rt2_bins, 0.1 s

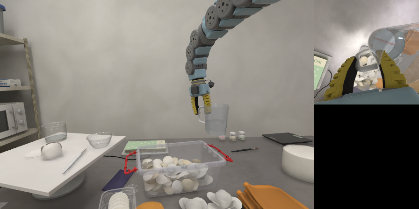R 745 42 256, -11 -12 -99, -69 -71 17, 41. Base. Camera -15 223 410, 99 5 -14, 4 -100 -4

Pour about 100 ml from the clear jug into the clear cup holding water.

0 128 136 132 128 128 121 166 128 128 128
